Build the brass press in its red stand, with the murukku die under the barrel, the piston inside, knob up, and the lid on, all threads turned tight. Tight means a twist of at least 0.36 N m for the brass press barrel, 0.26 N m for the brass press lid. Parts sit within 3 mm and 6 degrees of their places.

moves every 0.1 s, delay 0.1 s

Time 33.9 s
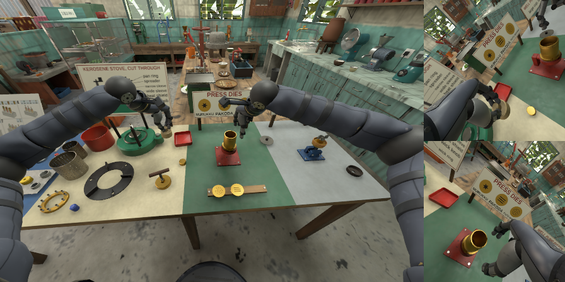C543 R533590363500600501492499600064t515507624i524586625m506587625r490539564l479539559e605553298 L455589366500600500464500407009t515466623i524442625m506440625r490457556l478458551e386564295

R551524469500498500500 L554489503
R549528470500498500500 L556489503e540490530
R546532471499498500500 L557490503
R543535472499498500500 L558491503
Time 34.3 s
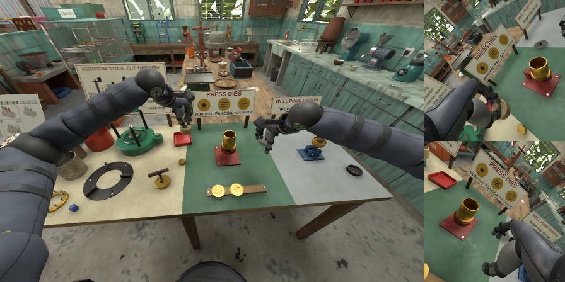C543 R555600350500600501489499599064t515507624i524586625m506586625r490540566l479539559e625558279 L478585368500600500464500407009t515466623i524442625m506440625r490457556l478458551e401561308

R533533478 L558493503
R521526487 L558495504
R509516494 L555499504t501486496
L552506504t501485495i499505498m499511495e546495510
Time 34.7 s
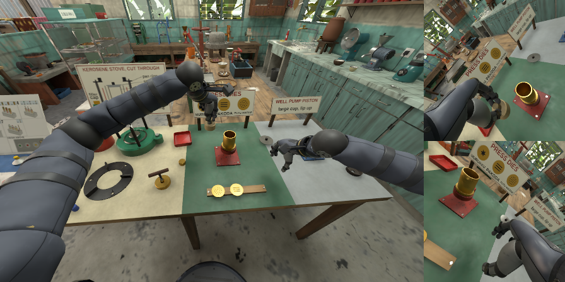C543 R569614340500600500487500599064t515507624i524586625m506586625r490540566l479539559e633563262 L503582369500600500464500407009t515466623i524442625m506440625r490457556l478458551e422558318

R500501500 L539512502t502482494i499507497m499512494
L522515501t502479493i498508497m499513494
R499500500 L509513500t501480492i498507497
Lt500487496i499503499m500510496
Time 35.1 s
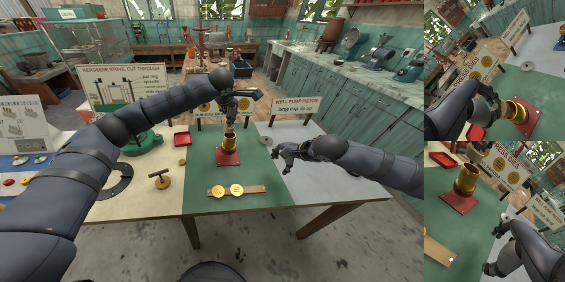C543 R570616340500600500488500599064t515507624i524586625m506586625r490540566l479539559e634563261 L521587370499600500464500407008t515465623i524443624m505440625r490457556l478458551e438559321

Li499504499
hold
Li499505498
hold
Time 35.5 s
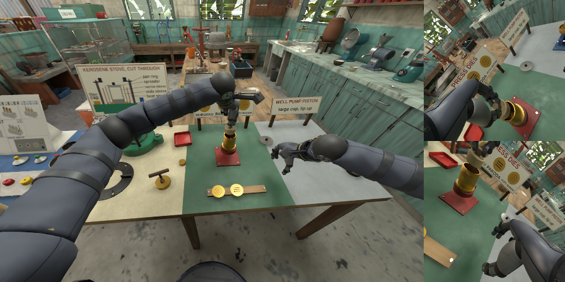C543 R570616340500600500488500599064t515507624i524586625m506586625r490540566l479539559e634563262 L522588370500600500464500407009t515465624i524442625m505440625r490457556l478458551e438560321

hold
L500503499500500499500
L501506498501500499500
L501508498501500499500
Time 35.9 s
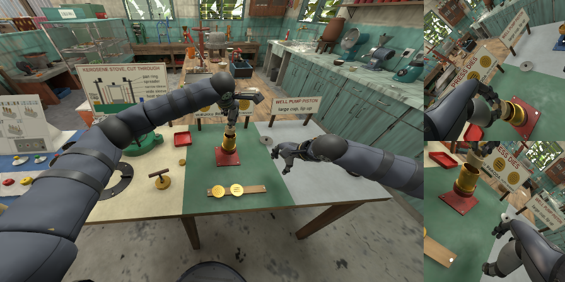C543 R570616340500600500488500599064t515507624i524586625m506586625r490540566l479539559e634563262 L522589370501600500464500407009t515465624i524443624m505440625r490457556l478458551e438560321

L501509499
L500512499
L500515500
L500516500
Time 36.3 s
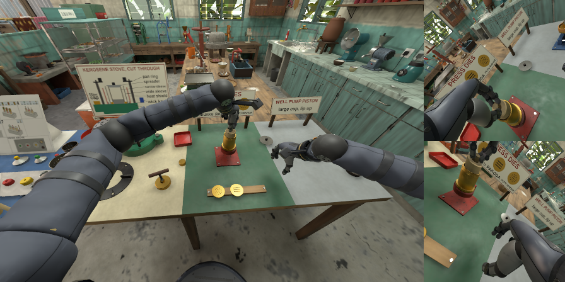C543 R570616340500600500488500599064t515507624i524586625m506586625r490540566l479539559e634563262 L522593370501600501464501407009t515465624i524443624m505440625r490457556l478458551e437563320

L500515500
L500512500
L500508500
hold
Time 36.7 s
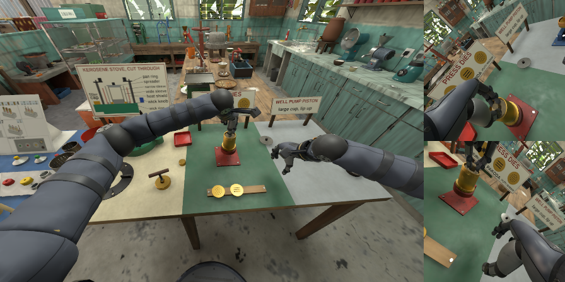C543 R570616340500600500488500599064t515507624i524586625m506586625r490540566l479539559e634563262 L522600370501600501464501407009t515465624i524443624m505440625r490457556l478458551e437567320

L500501499
hold
hold
L500500500t499490496i499503499m500507496
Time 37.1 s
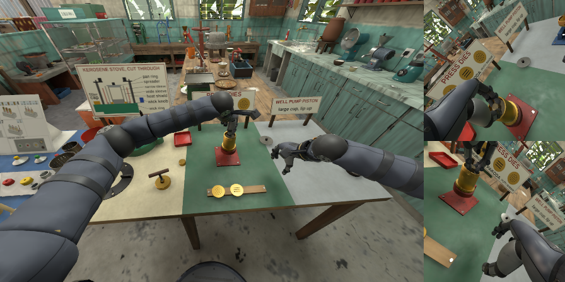C543 R570616340500600500488500599064t515507624i524586625m506586625r490540566l479539559e634563262 L522601370501600501464502407009t515465624i524443624m505440625r490457556l478458551e437567320

L500500500500499500500t500497499i500501500m500503499
L500500500500498500500t500501500i500499500m500499500
L499498499t500502500i500498500m500498500
L497489498500498500500t500503500i500496500m500497500
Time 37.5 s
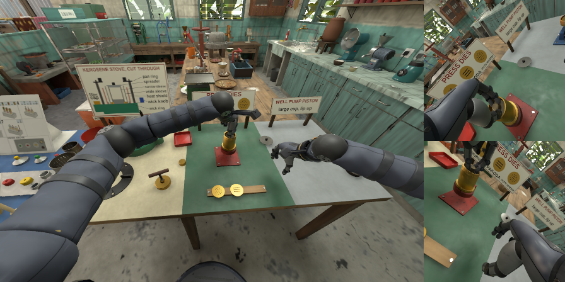C543 R570616340500600500488500599064t515507624i524586625m506586625r490540566l479539559e634563262 L522601370501600501465501406011t515467624i524442625m505439625r490457556l478458551e437567320

L491481496500497500500t500504500i500496500m500496500
L475483488500493500500t500512500i500487500m500488500r500500503l501502502e478490498
L458490480500489500500i500488500m501489500r500501503l500501503e463495494
L449499476500486500500i500490500r500502507l501502506e457502490
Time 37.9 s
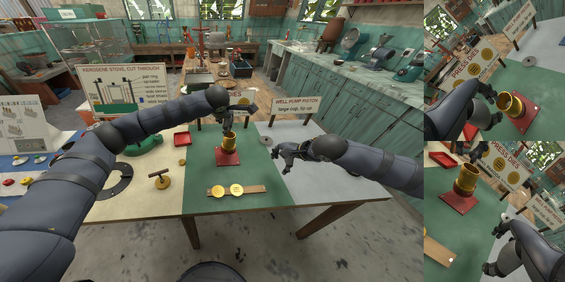C543 R570616340500600500488500599064t515507624i524586625m506586625r490540566l479539559e634563262 L514595366501600502473502404028t515475624i524433625m505431625r490458557l478459552e432564320

L446506474499484500500r500501504l500501503e457505487
L445510473498483500500
L446512474499483501500r500500502l500500502
L446515474499483501500
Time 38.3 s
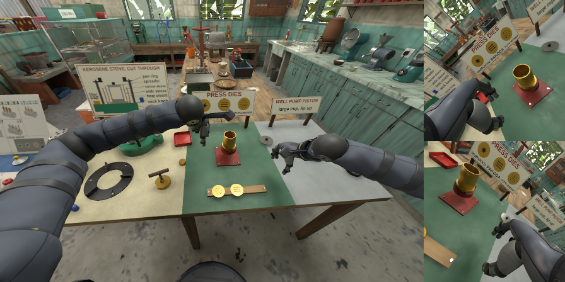C543 R570616340500600500488500599064t515507624i524586625m506586625r490540566l479539559e634563261 L491597355502600501497501400039t515480624i524426625m506426625r490459562l478460556e414566314

L446516474498483501500
L446517474498483501500r500500502l500500502e460505473
L447518474499483501500e461504470
L449520475499484501500r500500502e465504468
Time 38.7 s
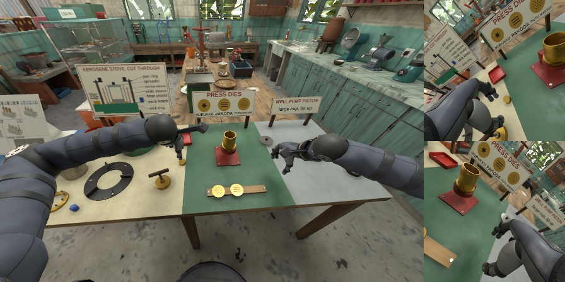C543 R570616340500600500488500599064t515507624i524586625m506586625r490540566l479539559e634563261 L467604343501600501522500403039t515480624i524426625m506426625r490459564l478460559e396569304

L453521477499486501500l501500501e468503467
L465519483499491500500
L478516489499495500500
L490509495
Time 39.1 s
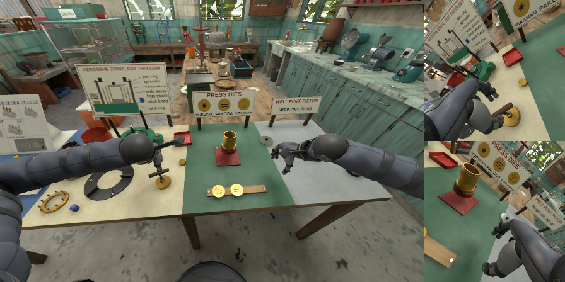C543 R570616340500600500488500599064t515507624i524586625m506586625r490540566l479539559e634563262 L450612335501600500539500408039t515480624i524426625m506426625r490459566l479461560e382571290

L498502499500500501500
L500500500
hold
hold
L500507501t500496500i500503500m500505500
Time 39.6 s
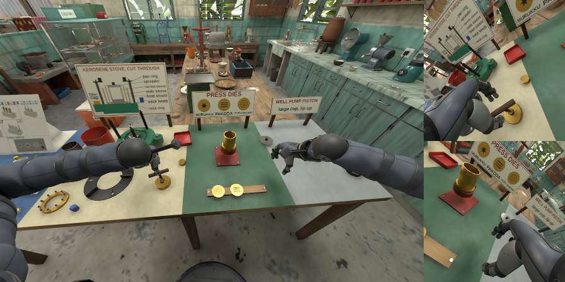C543 R570616340500600500488500599064t515507624i524586625m506586625r490540566l479539559e634563262 L448614334500600500540500408039t515480624i524426625m506426625r490459566l479461560e380571287

L500513502
L499516502500501500500i500503500
L499515501t500497500i500503500m500505500
L500512500i500503500
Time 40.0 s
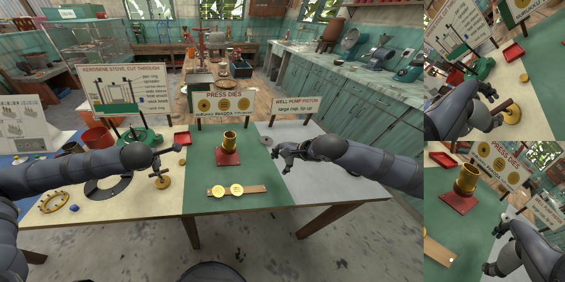C543 R570616340500600500488500599064t515507624i524586625m506586625r490540566l479539559e634563261 L448619334500600500539500408032t515477624i524429625m506430625r490459566l479461560e380573286

L500508500t500497500i500503500m500505500
L500504500i500503500m500505500
Lt500497500i500503500m500505500
Li500503500m500505500
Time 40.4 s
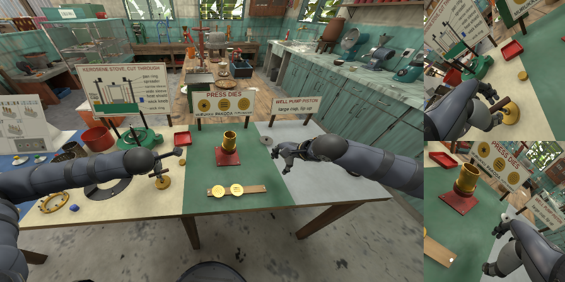C543 R570616340500600500488500599064t515507624i524586625m506586625r490540566l479539559e634563262 L448622335500600500539500408025t515474624i524433625m506436625r490459566l479461560e380574286

Lt500497500i500503500m500505500
L500500500t500497501i500503501m500505500
Lt500497501i500503501m500499500
Lt500496500i500504500
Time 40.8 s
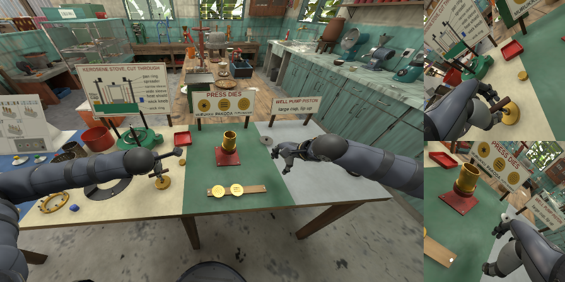C543 R570616340500600500488500599064t515507624i524586625m506586625r490540566l479539559e634563262 L448623335500600500539500408017t515471624i524436625m506441626r490459566l479461560e380574286

Lt500494500i500506500m500498500
Lt500494500i500506500
Lt500494498i499502499m500504498
Lt501485495i498506497m500508497r500500498l500500498
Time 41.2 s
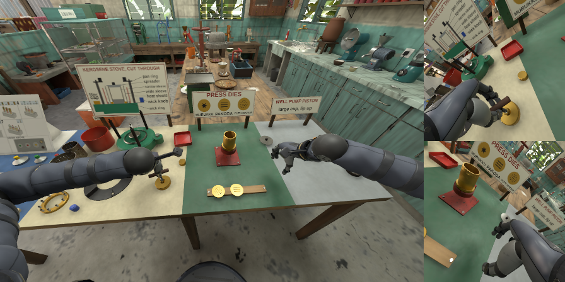C543 R570616340500600500488500599064t515507624i524586625m506586625r490540566l479539559e634563262 L448623335500600500539500408013t515468625i524441626m506439626r490459566l479461560e380575286

Lt503476490i497510495m499512495r500500497
Lt503476490i498512495m499511495l501500497
Lt503476490i498513496m499512495r500500497
Lr500500497l501500498
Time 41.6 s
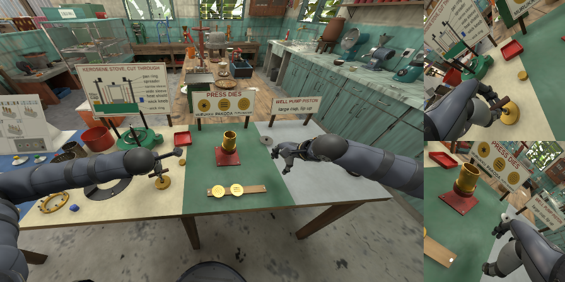C543 R570616340500600500488500599064t515507624i524586625m506586625r490540566l479539559e634563261 L448623334500600500539500408009t515465624i523441625m506441625r490459563l479460558e380575286

Ll500500498
Lt502476490i498512495r499500497l500500498
hold
Lr500499497l500500498
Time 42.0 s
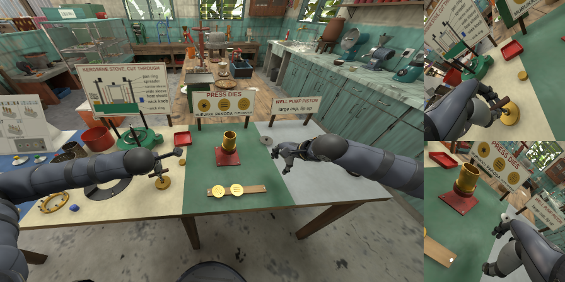C543 R570616340500600500488500599064t515507624i524586625m506586625r490540566l479539559e634563262 L448623335500600500539500408009t515466624i523441625m505442625r490459560l479460555e380575286

L500498500
L501488501r500499498l500499498
L505476502500501500500
L517465507500503500500r499499498
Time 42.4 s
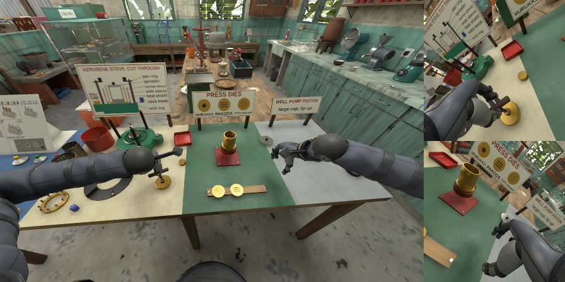C543 R570616340500600500488500599064t515507624i524586625m506586625r490540566l479539559e634563261 L448621335500600500539500408009t515465624i523441625m505442625r490459558l479460553e381574286

L529457513500504500500l500499499e522486531
L538456519500505500500
L543459521500506500500e537479538
L545462521500506500500e538468535
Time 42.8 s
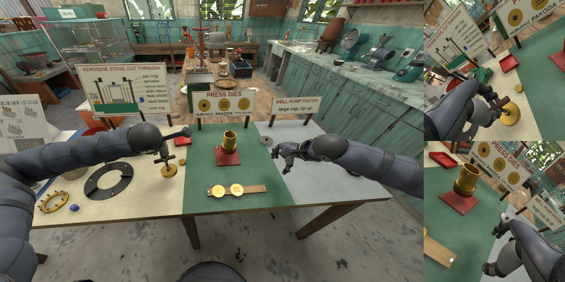C543 R570616340500600500488500599064t515507624i524586625m506586625r490540566l479539559e634563262 L459604340500600500534500406009t515465624i523441625m505442625r490458556l478459551e390569298

Re500498500 L545463521500506500500e537462530
L546464521500506500500e539459524
L547466522501506500500e540465520
L548468523501507500500e542476517
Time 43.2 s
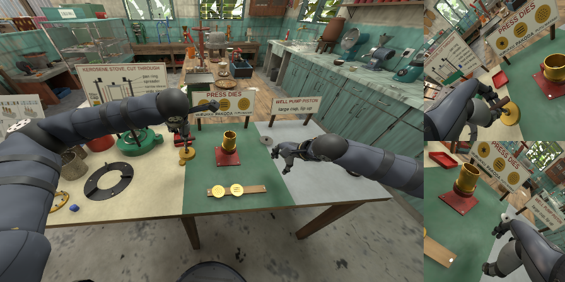C543 R570616340500600500488500599064t515507624i524586625m506586625r490540566l479539559e634563262 L479588349500600499525499403009t515465624i523441625m505442625r490458556l478459551e407553311

L549468524500507499500e546482515
L549470523500506499500e548483512
L549472523501506499500e548482508
L549477523501505499500
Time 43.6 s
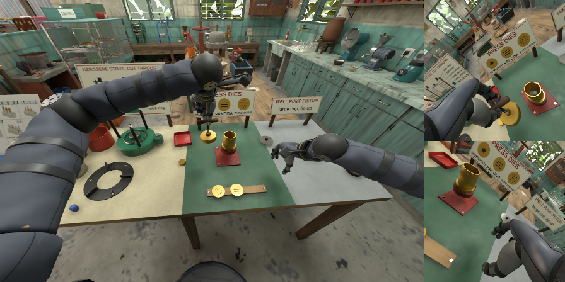C543 R570616340500600500488500599064t515507624i524586625m506586625r490540566l479539559e634563261 L501574360499600499515499401009t515465624i523441625m505442625r490458556l478459551e427543318

L546484522501505500500
L534497517
L520507510
L507508504
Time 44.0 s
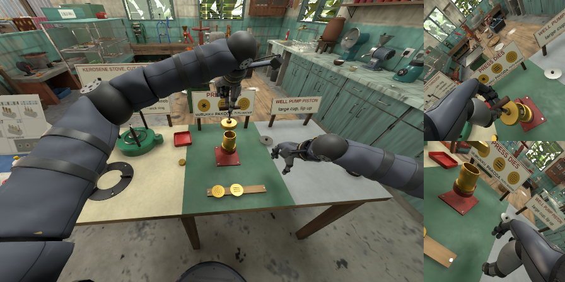C543 R570616340500600500488500599064t515507624i524586625m506586625r490540566l479539559e634563262 L520568369499600499508499400009t515465624i523441625m505442625r490458556l478459551e447539319

hold
hold
hold
L500499500
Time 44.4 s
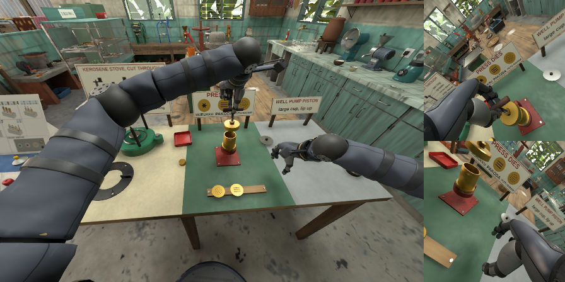C543 R570616340500600500488500599064t515507624i524586625m506586625r490540566l479539559e634563262 L522570370500600500508500400009t515465624i523441625m505442625r490458556l478459551e450540319

hold
L499499500500501500500
hold
Lt501477490m500512494r500499500
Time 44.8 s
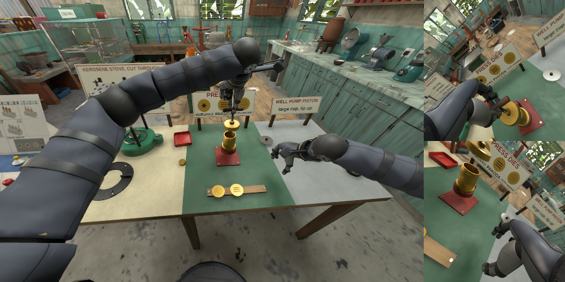C543 R570616340500600500488500599064t515507624i524586625m506586625r490540566l479539559e634563261 L522570370500600500508500400009t515465624i523441625m505442625r490458556l478459551e449540319

L500500499
L500506500501500501500
L500513500502500502500
L500518500502500501500
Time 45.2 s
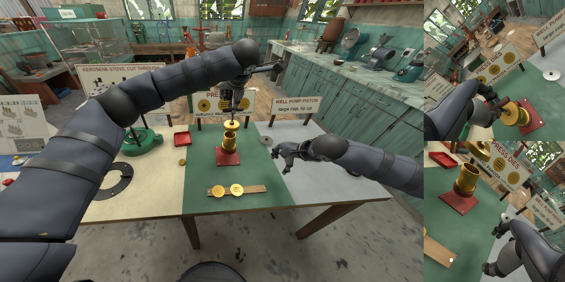C543 R570616340500600500488500599064t515507624i524586625m506586625r490540566l479539559e634563262 L522571370499600500507500400009t515466624i523442625m506442625r490457556l478459551e449541320

L500519500502500501500
L500516500e499506501
L500513499e499505501
L500509499e497504500
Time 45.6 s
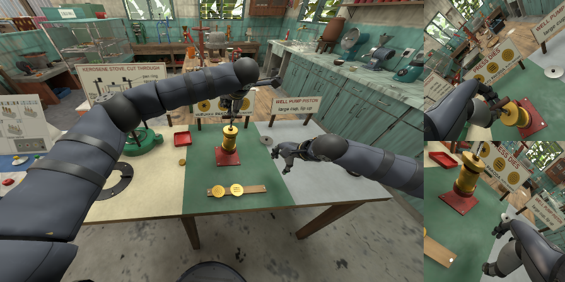C543 R570616340500600500488500599064t515507624i524586625m506586625r490540566l479539559e634563261 L522580370497600503507503400009t515466624i523442625m506442625r490457556l478459551e448545320

L499507499500501500500e497502500
L500503500500506500500
L500500500500514500500
L499499499500523500500
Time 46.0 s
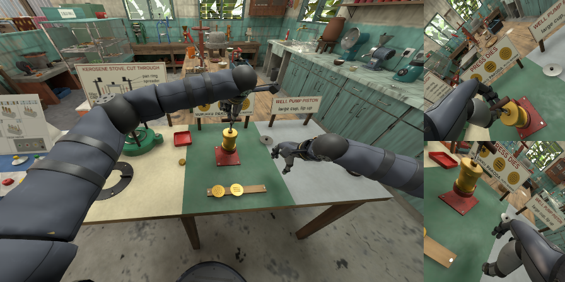C543 R570615340500600500488500599064t515507624i524586625m506586625r490540566l479539559e634563261 L522583370497600503503503400009t515466624i523442625m506442625r490457556l478459551e447546320

L499499499500530500500
L500500500500534499500
L500499500500534499500
L500499500500528500500e484506498
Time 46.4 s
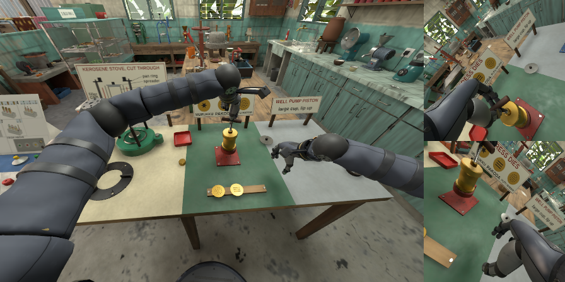C543 R570615340500600500488500599064t515507624i524586625m506586625r490540566l479539559e634563262 L522583370499600504462503407009t515466624i523441625m506442625r490457556l478459551e437550320

L500499500500522500500
L500499500500513500500
hold
hold
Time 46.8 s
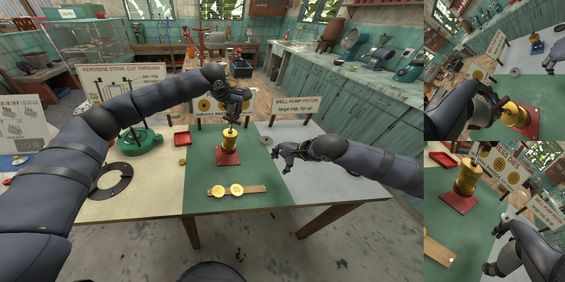C543 R570616340500600500488500599064t515507624i524586625m506586625r490540566l479539559e634563262 L522583370500600504434503425009t516466624i523441625m506443625r490457556l478459551e433552320

L499500501t500482494i499509497m500508496
Lt500494498i500503499m500503499
L496500503t500501500i500499500m500499500
L494501504t500502500i499498500m499498500
L490500506t499503500i499497500m500497500
L489499506t499504500i500496500m500496500
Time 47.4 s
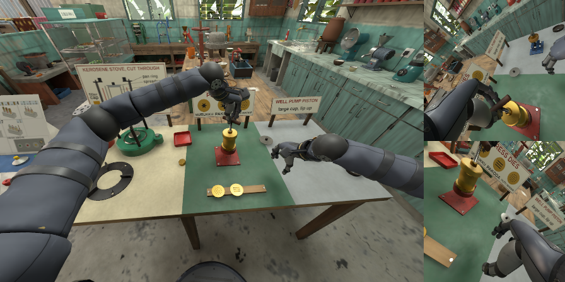C543 R570616340500600500488500599064t515507624i524586625m506586625r490540566l479539559e634563262 L521583371500600504434503425013t517468624i524440625m506441625r490457556l478459551e432553320

L493499507t499511500i500488500m500487500r500502503l500501501
L499499509t499518500i500481500m500480500r500503504l501502506
L504499511t499524500i500475500m500474500r500502506
L507500512r500501503l500501503
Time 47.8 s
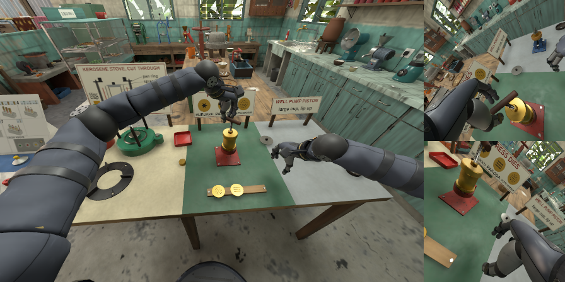C543 R570616340500600500488500599064t515507624i524586625m506586625r490540566l479539559e634563262 L518583375500600504434503425035t516478624i523428625m506429625r490459558l478460553e432553320

L508500513r500500502l500500502
L510500513r500500502l500500502
L514500512
L518500509r500500502l501500502
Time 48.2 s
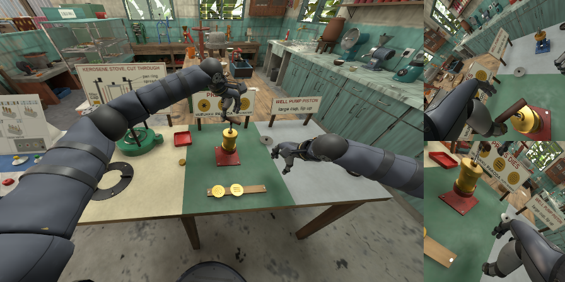C543 R570616340500600500488500599064t515507624i524586625m506586625r490540566l479539559e634563262 L522583380500600504434503425073t515498624i524410625m506410625r490460562l478461558e438553321

L522499505t502496501r500500502
L523499500t504495501r500500502
L522499493t507495501e516496500
L520499488t508496501r500500501e510496499
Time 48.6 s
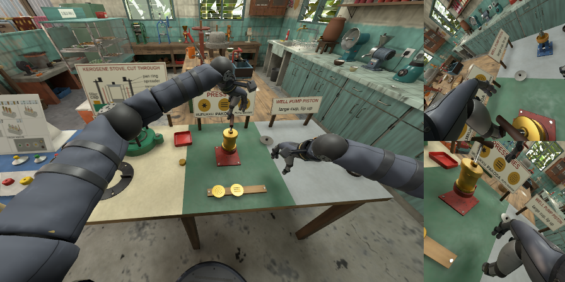C543 R570616340500600500488500599064t515507624i524586625m506586625r490540566l479539559e634563261 L529583383500600504434503425073t509498624i524410625m506410625r490460565l479461559e447552321

L516500484t509497500e503497499
L511500481t509499500
L503500480t508502500
L495500481t505505500
